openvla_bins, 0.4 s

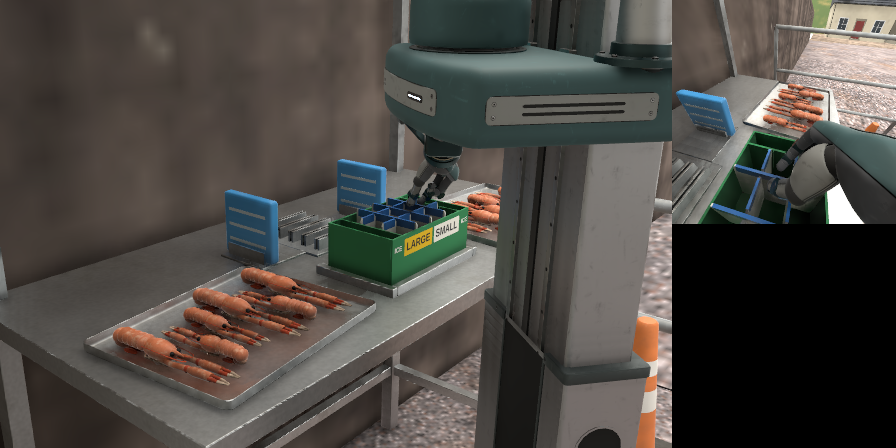R 158 -47 1409, -48 69 54, 72 -4 69, 6, tips 15 32 124, 15 62 125, 6 43 74. Base. Camera 522, 0 -95 -32

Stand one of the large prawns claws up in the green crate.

128 107 121 128 128 128 14 128 128 128 128 128 128 128 128 128 128 128 128
